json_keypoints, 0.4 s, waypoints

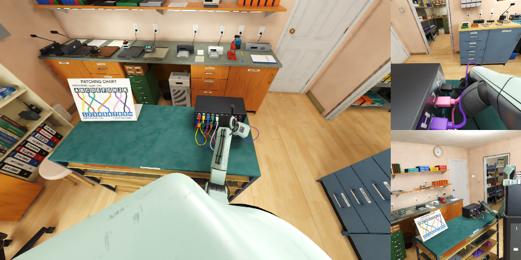R 594 388 924, 33 51 -80, 66 -73 -19, 0, tips 16 44 148, 22 71 150, 9 54 76, -13 52 68. Base. Head 59 52. Camera 68 63 1606, 32 53 -79, 86 -51 0
{"arm": {"points": [554.6, 327.1, 1019.1, 587.7, 395.4, 925.6, 600.8, 380.8, 921.7], "thumb": [16.0, 44.4, 147.9], "index": [21.6, 70.9, 150.3], "middle": [8.6, 54.1, 76.2], "ring": [-13.5, 51.8, 67.7]}, "base": [0.0, 0.0, 0.000], "head": [1.030, 0.907]}

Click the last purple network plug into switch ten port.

{"arm": {"points": [555.1, 328.6, 1018.3, 588.1, 396.4, 924.4, 601.7, 381.4, 920.6], "thumb": [20.3, 56.8, 144.4], "index": [23.6, 57.1, 145.9], "middle": [8.6, 54.0, 76.6], "ring": [-13.4, 51.3, 68.1]}}
